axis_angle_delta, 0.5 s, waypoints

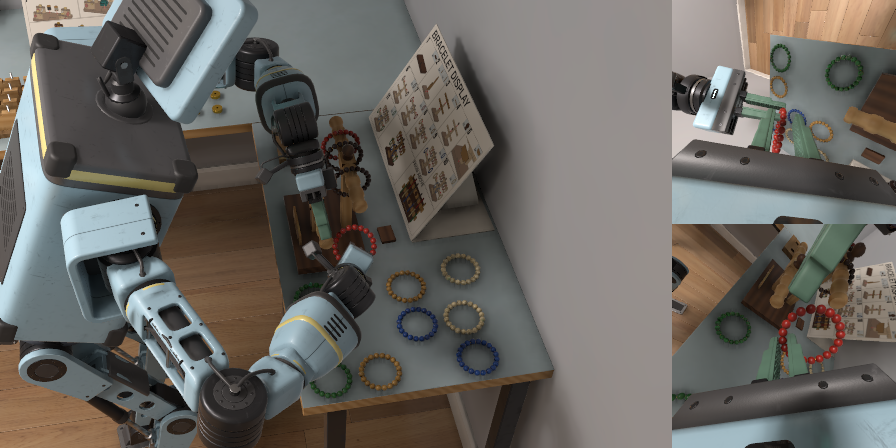R 443 -218 176, 23 77 -59, 62 35 70, 11. L 418 -168 223, 9 -61 -79, 23 78 -58, 25. Base. Camera 92 -1253 1481, 21 64 -74, 96 -29 1

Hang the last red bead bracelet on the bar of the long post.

right position: 0.0 0.1 0.3; rotation: 0.98 -0.06 0.17 0.9; gripper: 0.6
left position: 0.5 -0.4 -0.4; rotation: -0.82 -0.56 0.10 0.1
base: 0.0 0.0 0.0
